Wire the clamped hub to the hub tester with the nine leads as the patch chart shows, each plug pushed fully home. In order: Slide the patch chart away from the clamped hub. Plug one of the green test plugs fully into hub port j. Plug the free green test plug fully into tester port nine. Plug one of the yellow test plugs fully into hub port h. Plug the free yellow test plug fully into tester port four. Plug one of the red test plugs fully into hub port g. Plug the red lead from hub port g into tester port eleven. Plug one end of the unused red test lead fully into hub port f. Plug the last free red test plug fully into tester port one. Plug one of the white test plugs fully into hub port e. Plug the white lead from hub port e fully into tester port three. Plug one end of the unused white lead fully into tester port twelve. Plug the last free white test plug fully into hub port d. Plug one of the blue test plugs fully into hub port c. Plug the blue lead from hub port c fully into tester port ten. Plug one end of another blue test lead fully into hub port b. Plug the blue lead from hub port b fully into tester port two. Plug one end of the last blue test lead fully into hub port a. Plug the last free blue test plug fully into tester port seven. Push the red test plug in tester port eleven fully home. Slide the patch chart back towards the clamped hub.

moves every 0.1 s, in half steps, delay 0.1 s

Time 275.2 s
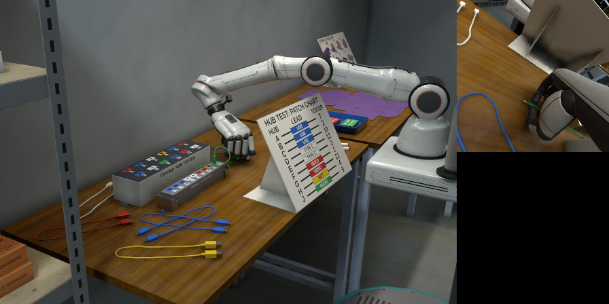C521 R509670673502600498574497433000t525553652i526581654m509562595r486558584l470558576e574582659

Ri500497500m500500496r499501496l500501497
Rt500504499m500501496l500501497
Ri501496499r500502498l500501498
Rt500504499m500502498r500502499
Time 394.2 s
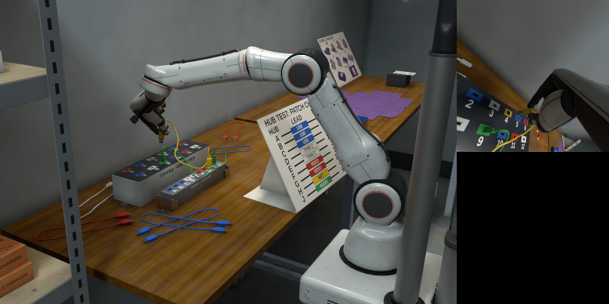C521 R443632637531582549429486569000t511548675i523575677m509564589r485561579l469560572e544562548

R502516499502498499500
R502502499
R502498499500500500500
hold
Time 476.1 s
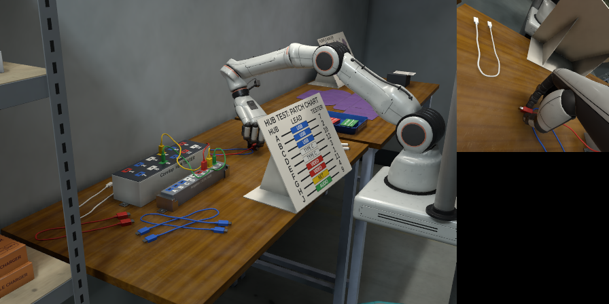C521 R526664699494599509560511421002t521544677i527573675m509562605r486557594l470555584e583573654

Rt502517495i499495498r500500496
R502500499t502515496i500493498m500500495r500500496l501501496
R502490499m500500495r500500496l501501496
R502480499r500500496
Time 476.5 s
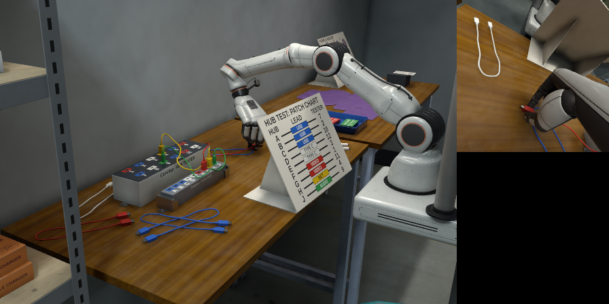C521 R526664699494599508560510421000t520548676i524575676m509562598r486557588l470556579e584573654

R502482499i502487495m500500496r500501496l500501497
Rt502512497m500500496r500501496l500501497
R502498499
Rm500500496r499501496l500501497
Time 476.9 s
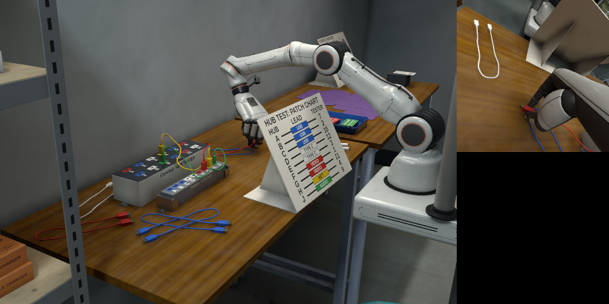C521 R525662699494599508560510421000t520547676i524575676m509562594r486558583l470557575e584572654

R502496499t501515496i502487495m500501496
R502484499500498500500t502516495i503486494r499501497l500501498
R502470499500492500500t502516495m500502498r500502498l500501499
R500466500498472501500
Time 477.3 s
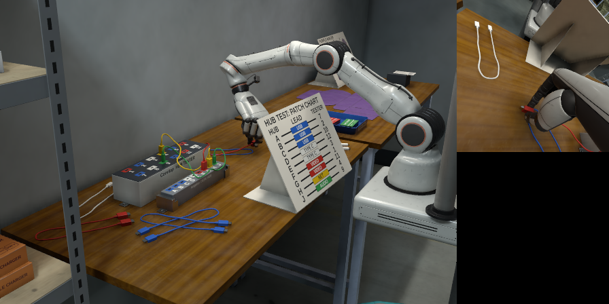C521 R525658699493599508562510423000t519547676i525574676m509563590r486559580l469559573e584572653

R500470500498452501500
R497476499499442498500
R496480498498434497500
R496482498498432497500
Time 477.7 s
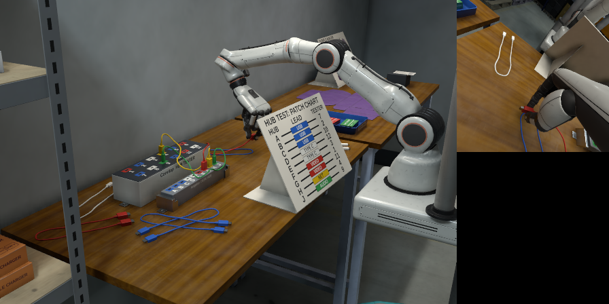C521 R524653699491600503589509455000t519547676i525574676m509564589r486560580l469559572e582570649

R497482499501432497500
R497480499501432497500
R496480498501430497500
R497480499501430497500
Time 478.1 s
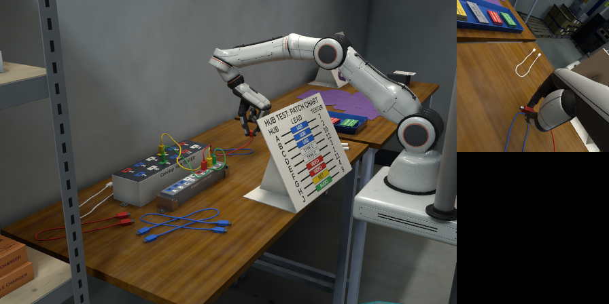C521 R523649699492600497600508505000t519547676i525574676m509564589r486560580l469559572e583563641

R497480499501432497500t501515496i501485494r499502499
R494480499501432497500
R493480497501432497500
R491478487503434498500
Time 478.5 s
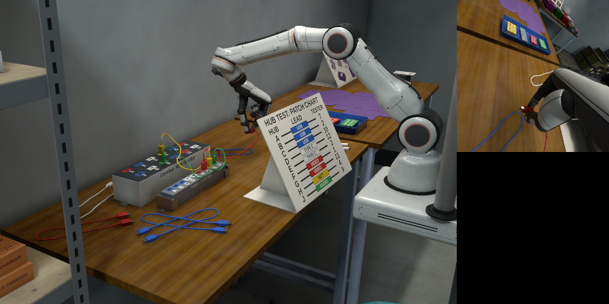C521 R522645699497600494584506555001t518547676i524574676m509564589r485561579l469559572e588554634

R486476473503434498500
R472472441503432498500
R459468414503432501500
R452464397503432501500
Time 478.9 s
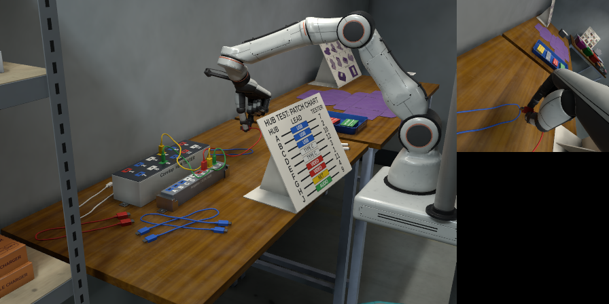C521 R516640687502600495546503589001t518547677i524574676m509564589r485561579l469559572e597544623

R452464395503432501500
R452464395503432501500
R453464396503434501500
R452464395501434502500
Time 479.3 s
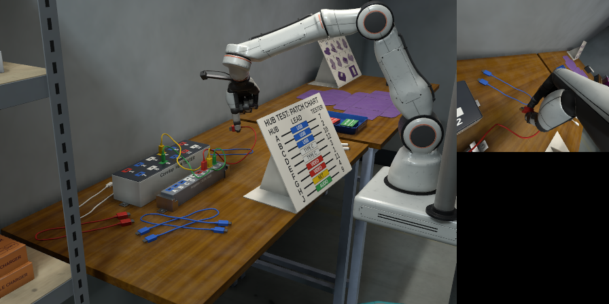C521 R505632665505600500496500600001t518547677i524573676m509564589r485561579l469559572e605537613

R451464393501432502500
R449466397499430503500
R441470400498430504500
R433480408495434503500
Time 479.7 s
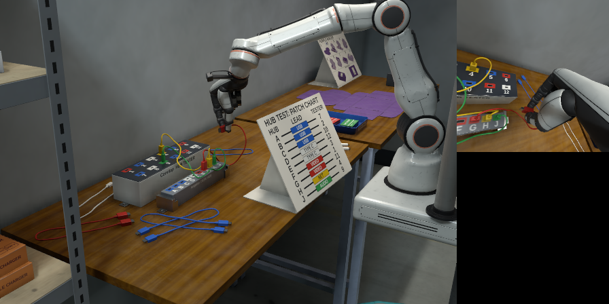C521 R493625642504600505447498585001t518547677i524573676m509564589r485561579l469559572e612534607

R420486411493432505500
R415490418492432503500t502516496i503485494
R414488416492430503500
R426492420492434503500
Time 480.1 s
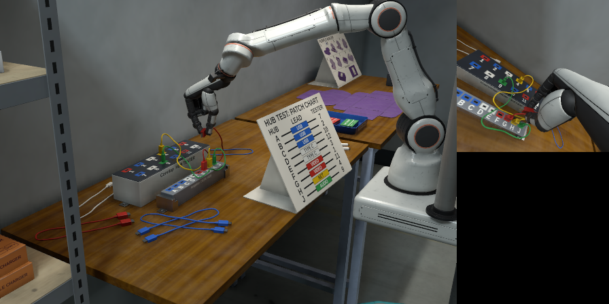C521 R475623623504600504412501547001t518547677i524573676m509564589r485561579l469559572e605537606

R439498425493436505500
R462502429498434504500
R484506434501436504500
R497508435502436506500
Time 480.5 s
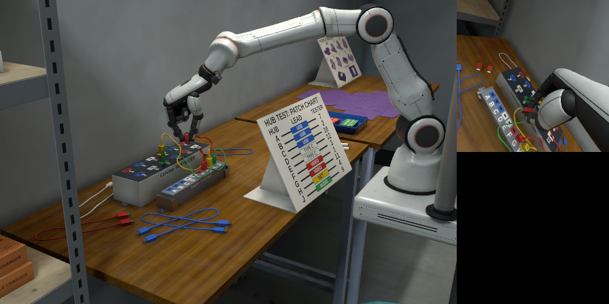C521 R465624607502600506400502499001t517547677i525573676m509564589r485561579l469559572e599540606

R501510434501434504500
R505522436501434504500
R507540435499434506500
R510562437499438506500
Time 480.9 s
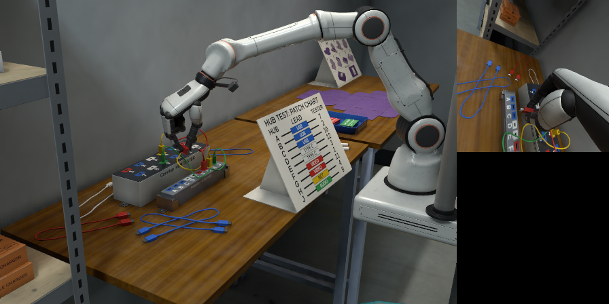C521 R465630593495599510413500451001t517547677i525573676m509564589r485561579l469559572e596542606

R513582441499438506500
R512584451499448506500
R510568472498468504500
R508544487496484501500
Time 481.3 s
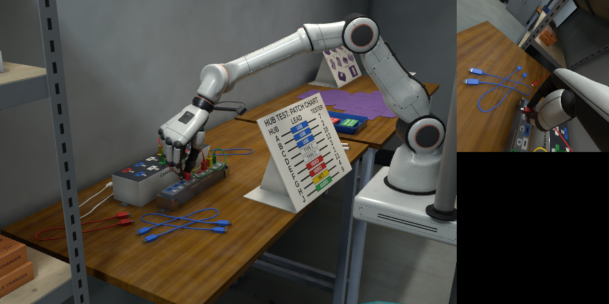C521 R467646582488599509436499423001t517547677i525573676m509564589r485561579l469559572e589547605

R505520497
hold
hold
hold
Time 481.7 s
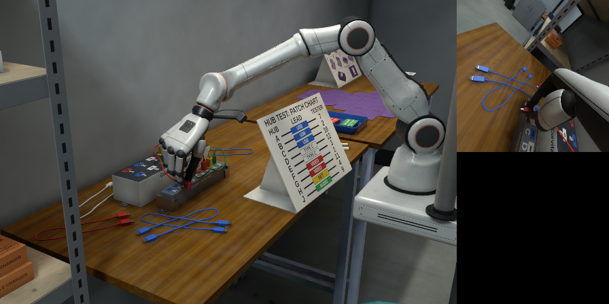C521 R467649582488599507438498421001t517547677i525573676m509564589r485561579l469559572e588548606

R502506499500510500500
R502516499502516499500
R503520498502516499500
R503520501502514499500
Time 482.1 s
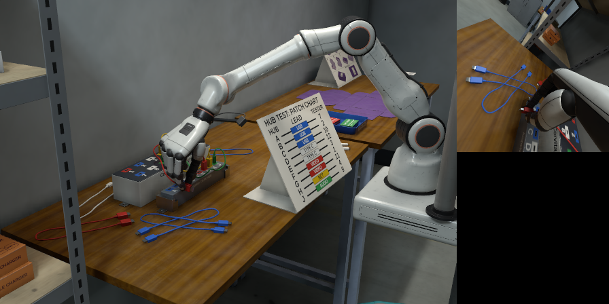C521 R467652582490599509431499427001t517547677i525573676m509564589r485561579l469559572e588548605

R501516502501508497500
R501514502498504497500
R501516502497500495500
R499518503495500493500
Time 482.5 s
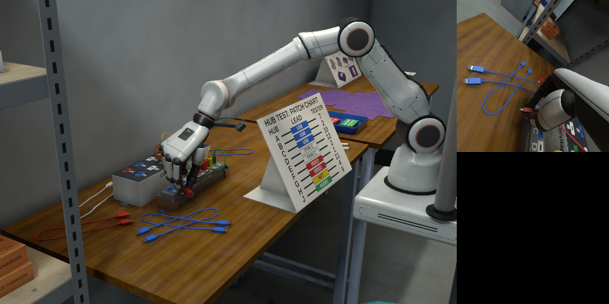C521 R467656582493599508429501430000t516547677i525572676m509564589r485561579l469559572e586549605

R498514504494500492500t505515496i502486493
R496512505494500492500
R496510505494500492500
R499512506494500492500
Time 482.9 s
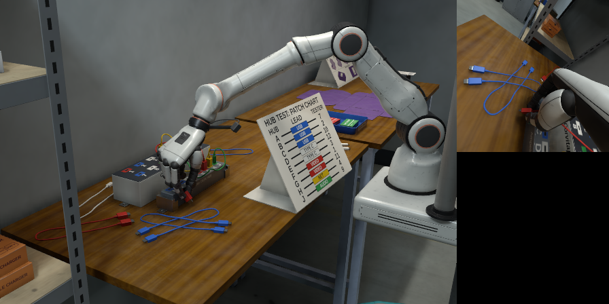C521 R466658581499600504428502430001t517546677i525572675m509564589r485561579l469559572e582553606

R507510503
R512506497
R516498492
R518492490t505517496
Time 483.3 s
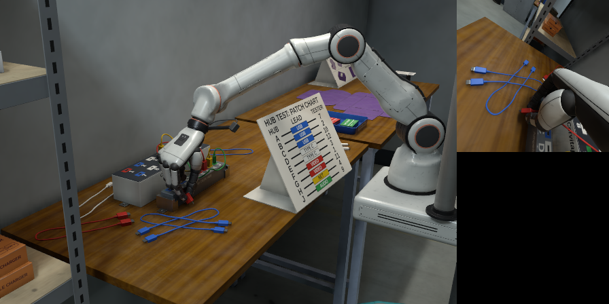C521 R468660581501600503428503430001t517546677i525571675m509564589r485561579l469559572e582553606

R513472494
R509450499
R507428510502506503500
R504414524507516507500
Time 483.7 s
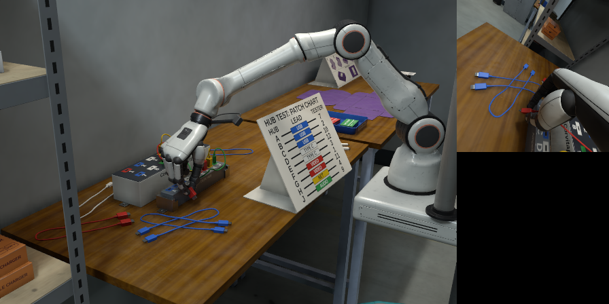C521 R470650581500600503427502431001t517546677i525571675m509564589r485561579l469559572e587549605

R503410547515528511500
R499416566521540517500
R500430570523544516500
R498446562521542513500t506517495
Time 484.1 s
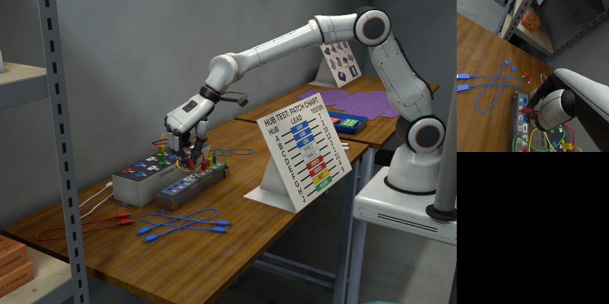C521 R469633594492598516411501454001t517546677i525571675m509564589r485561579l469559572e600539605

R498458557521540510500
R498468554522542507500
R500480553519544504500
R498486554518546502500
